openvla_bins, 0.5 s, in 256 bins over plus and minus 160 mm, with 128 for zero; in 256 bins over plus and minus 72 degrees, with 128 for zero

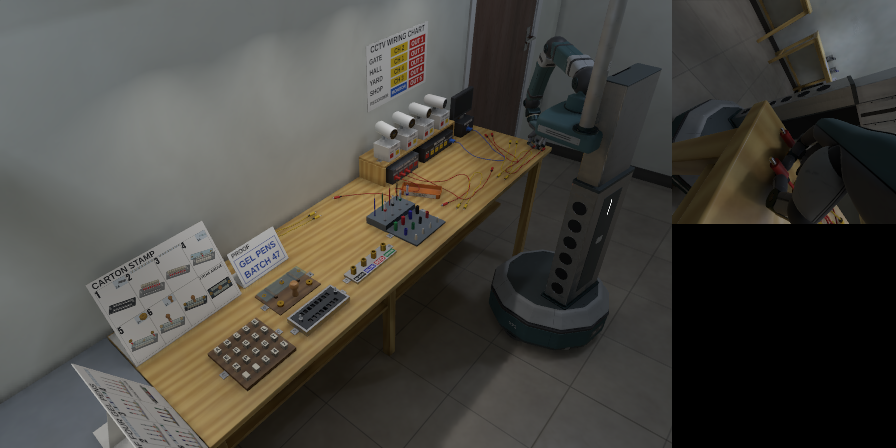R 1003 -382 2513, -31 88 36, 53 47 -71, 2, tips 18 34 106, 18 58 108, 6 44 66. Base. Camera 1243, -6 -80 -59

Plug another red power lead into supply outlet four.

129 128 131 142 167 122 0 128 130 127 128 127 127 128 129 126 128 128 128
